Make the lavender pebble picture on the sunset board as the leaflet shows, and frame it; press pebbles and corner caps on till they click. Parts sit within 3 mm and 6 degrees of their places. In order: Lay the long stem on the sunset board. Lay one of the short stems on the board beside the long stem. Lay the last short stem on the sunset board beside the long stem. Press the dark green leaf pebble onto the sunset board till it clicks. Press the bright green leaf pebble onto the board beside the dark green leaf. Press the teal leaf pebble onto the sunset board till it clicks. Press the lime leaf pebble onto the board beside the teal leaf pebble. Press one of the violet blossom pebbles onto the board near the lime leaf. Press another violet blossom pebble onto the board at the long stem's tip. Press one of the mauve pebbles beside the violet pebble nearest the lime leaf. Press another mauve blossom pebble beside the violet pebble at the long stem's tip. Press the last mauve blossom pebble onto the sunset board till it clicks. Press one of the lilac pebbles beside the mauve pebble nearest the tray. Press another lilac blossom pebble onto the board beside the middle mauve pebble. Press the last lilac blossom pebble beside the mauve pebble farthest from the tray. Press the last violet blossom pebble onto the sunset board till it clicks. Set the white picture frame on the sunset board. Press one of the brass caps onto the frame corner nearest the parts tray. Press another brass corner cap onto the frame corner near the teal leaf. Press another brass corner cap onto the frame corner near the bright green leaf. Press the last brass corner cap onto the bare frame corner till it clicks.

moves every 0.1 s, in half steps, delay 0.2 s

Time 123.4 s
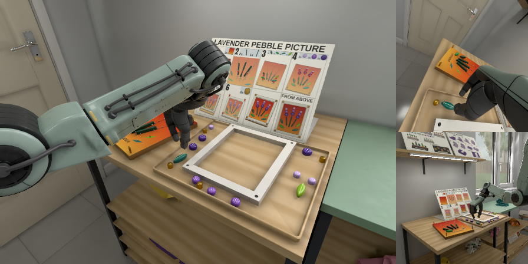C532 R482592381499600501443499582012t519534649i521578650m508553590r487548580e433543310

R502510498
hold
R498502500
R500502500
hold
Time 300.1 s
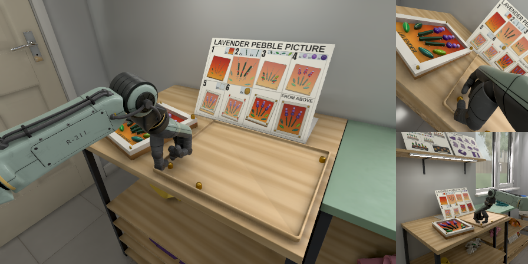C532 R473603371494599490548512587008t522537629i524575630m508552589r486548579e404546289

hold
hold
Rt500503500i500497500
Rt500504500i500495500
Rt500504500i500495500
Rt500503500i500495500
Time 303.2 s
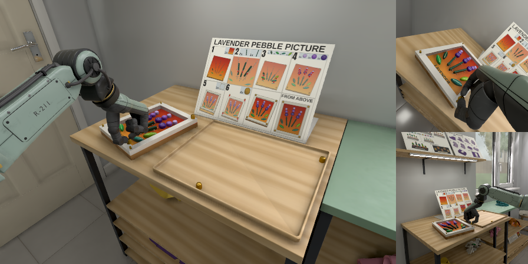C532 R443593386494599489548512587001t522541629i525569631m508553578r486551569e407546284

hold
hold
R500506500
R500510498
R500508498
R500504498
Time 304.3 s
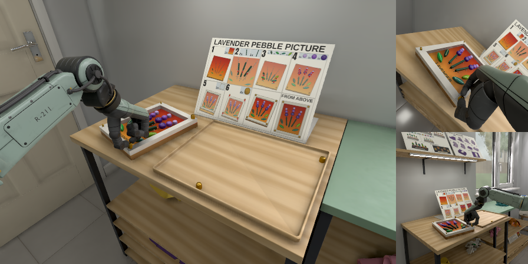C532 R443596386494599489548512587001t522541629i525569631m508553578r486551569e406546284

hold
R500504500t500507497i501493497r500500501
R500508500t501510496i502490495
R500514500t501511495i502489494m500500499r500501499
R500520500
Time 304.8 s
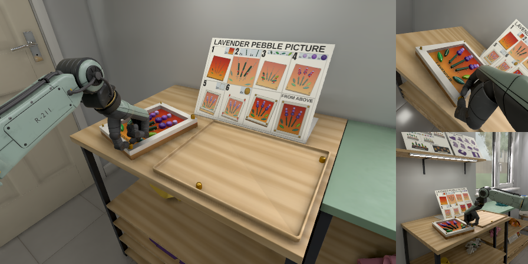C532 R444597386494599490548512587001t522541629i525569631m508553578r486551570e406546283

R500524500m500501498
R500526500i502490495r500500499
hold
R498522500498500500500
R498512500
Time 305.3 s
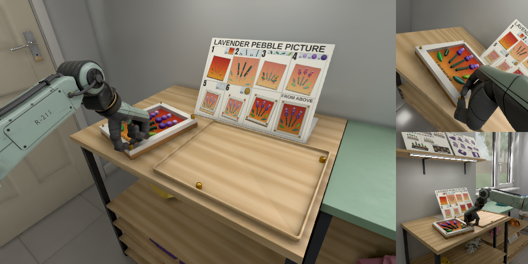C532 R444598386494599490548511587003t522539628i525568629m508554576r486551568e406546284

R498502500
R498496500
R498494500
R498494500
hold
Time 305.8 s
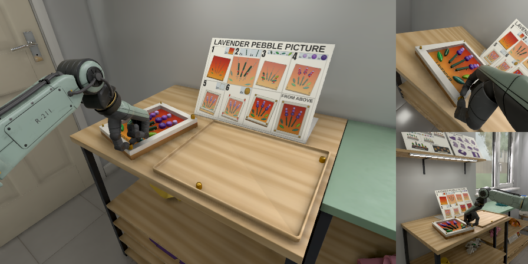C532 R444597386494599489548512587002t522540629i525568630m508554576r486551568e406546283

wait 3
R500498500t500506497i500495497
R500500500t500500499i500499500
Rt500499500i500501500
hold
Rt500498500i500502500
Ri500502500
R500498500t500495500i499506500m500499503r500499502
R500494500t500498500m500498508r500499506
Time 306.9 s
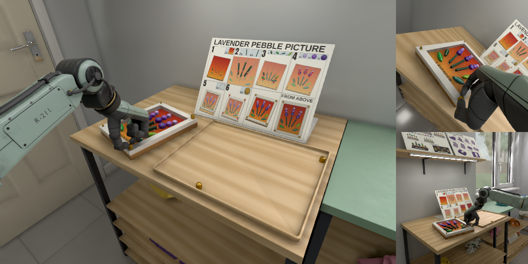C532 R443597386494599490548512587004t522539629i525570631m508554576r486551568e406546283

R500486500m500498509r500497508
R502480498498500500500m500499508r500498508
R513478491498494502500t500501499m500500506r500499506
R528476483498486502500
R547480471496476502500
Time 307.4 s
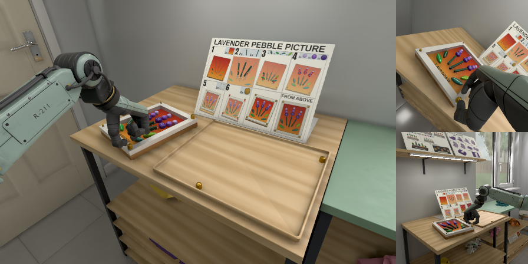C532 R445593385494599489546513588008t522537629i524575631m508552587r487548578e406546284

R560486462494468501500r500500501
R567490457494464501500
R571494455494464501500
R575496454494462501500
R578498448492458499500
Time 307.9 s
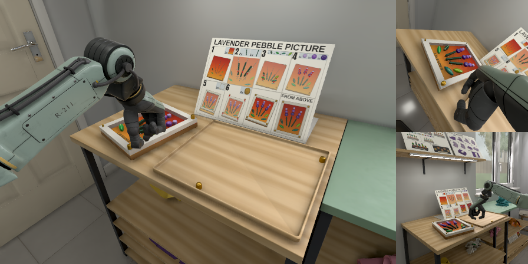C532 R461589374497599484518517597007t522537629i524575631m508552589r487548580e407546291

R580500446492456499500
R582504447492456499500
R580510448494458499500
R576518450496460500500
R563526457498466500500
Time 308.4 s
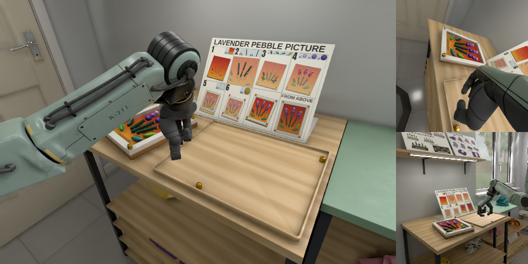C532 R482589361504598479481521596007t522537629i524575631m508552589r487548580e417546299

R548530469498476498500
R528528481498484498500
R513524489
R507518495498496500500
R504510498
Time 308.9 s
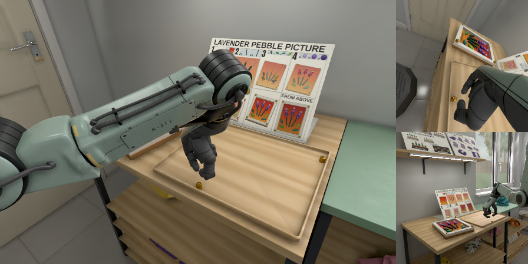C532 R495596351509598481458521588007t522537629i524575631m508552589r487548580e429544303

hold
R500502500
hold
hold
R498500502
R492504501
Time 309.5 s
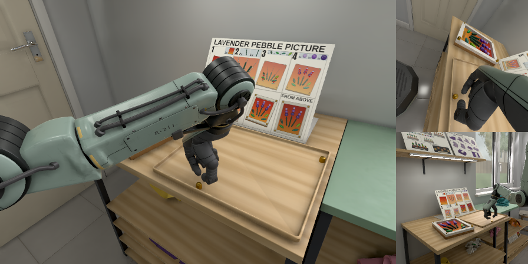C532 R496599351509598480457522588007t522537629i524575631m508552589r487548580e430544304

R484506498500500498500
R486510498
R490516499
R496520500
R500522500
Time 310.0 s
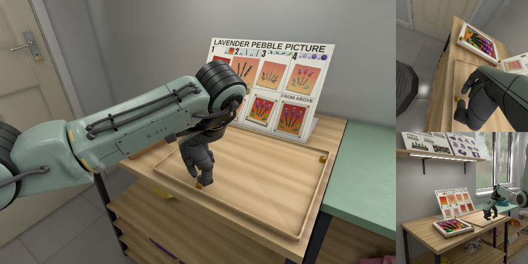C532 R493601351510597480457522588007t522537629i524575631m508552589r487548580e427545302

R500516500
R500510500
hold
hold
Rt500501500i500498499
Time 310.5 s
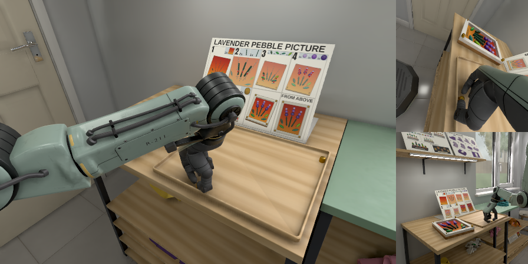C532 R493605351510597480457522588007t522537628i524575631m508552589r487548580e427545302

Rt500504500i500495500
Ri500495500
Rt500503500i500495500
Rt500502500i500495500
Rt500499500i500499500
Rt500501499i500498499r500500499
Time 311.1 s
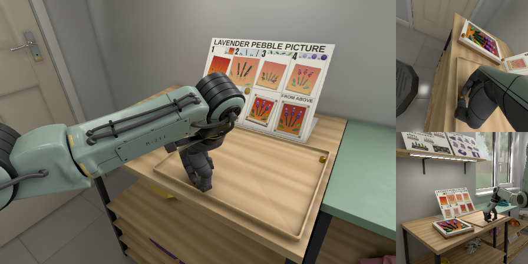C532 R493605351510597480457522588001t522541629i524569631m508552589r487548580e427545302

Rt501503498i501497498m500500496r500500496
hold
R500498500t501504498i501496498m500500496r500500496
R500494500m500500496r500500497
R500486500m500500496r500500497
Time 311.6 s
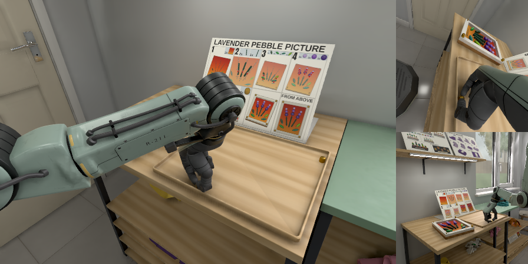C532 R493605351510597480457522588001t522540628i525569631m508552585r487548576e427545302

R500480500m500500496r500501497
R498474502
R495464506m500501497r500501497
R487458513
R476454521
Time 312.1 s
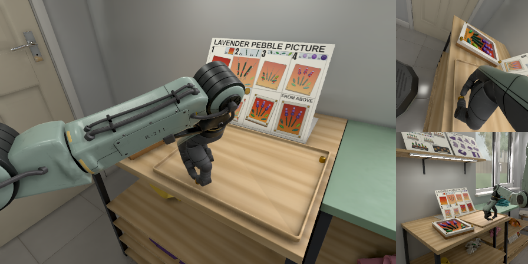C532 R493598351511597480457522588002t522540628i525569631m508553579r486550571e427545302

R456462537
R438472554
R425482564
R416488571
R414492573
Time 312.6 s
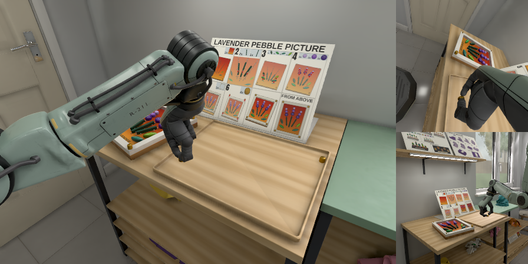C532 R481589361511597480457523588002t522540628i525569631m508553578r486550570e423545303

R412494573
R411496575
R413496575
R413498575
R413502575
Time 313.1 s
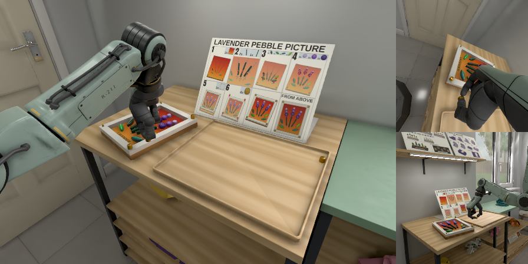C532 R457587382511597479457524587002t522540628i525569631m508553578r486550570e418546304

R413504575
R413506575
R413508575
R414510573
R420510570
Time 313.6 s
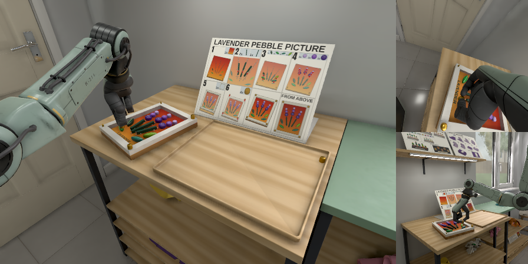C532 R430588405511597479458524587002t522540628i525569631m508553578r486550570e416545313

R429510563
R442512550
R456512537
R471510525
R482508516
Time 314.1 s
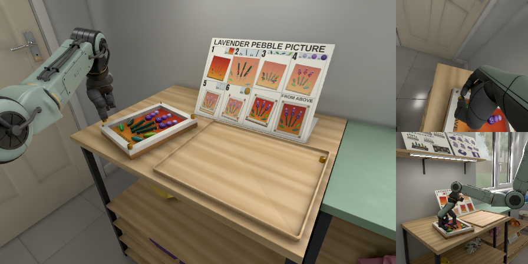C532 R412591421511597479457523587002t522540628i525569631m508553578r486550570e414542324

R491506509
R495504506
R498504502
hold
hold
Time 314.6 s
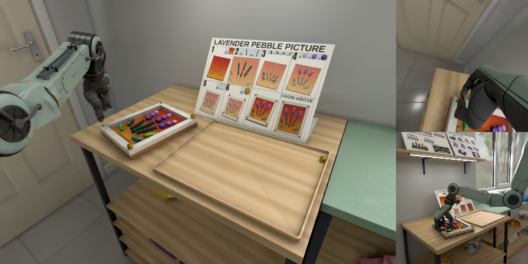C532 R409593423510597480457523588002t522540628i525569631m508553578r486550570e413542325

hold
R502506500
R502510498500500502500
R502508498
hold
R500508500
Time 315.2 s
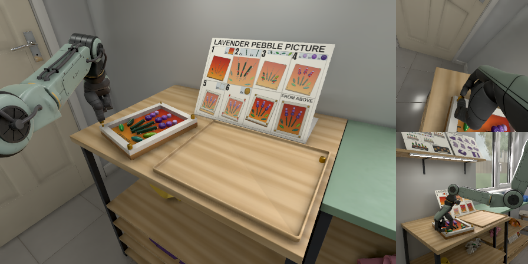C532 R409594423510597480457522588002t522540628i525569631m508553578r486550570e414542325

R498514500
hold
R500502500
hold
hold
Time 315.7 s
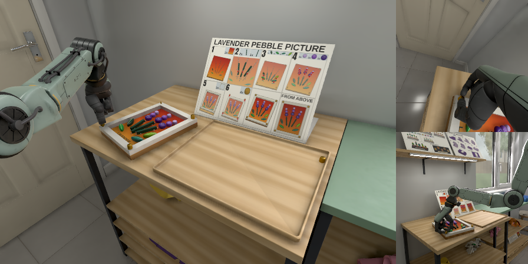C532 R409596423510597480457522588002t522540628i525569631m508553578r486550570e414542325

R500504500t501507498i501494497r500501500
R500508500t502510496i502490495
R500514500t502511495m500500499r500501499
R500520500t502512495m500501498
R500522500t502512495r500501498
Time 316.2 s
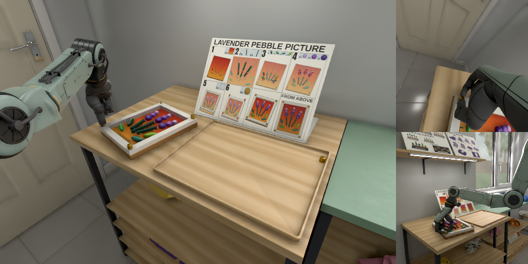C532 R409597423509598480457522588002t522540629i525568630m508553578r486551569e414542325

R498524500t501513495i501491495
R498524498
R500520498
R500510498
R500498498
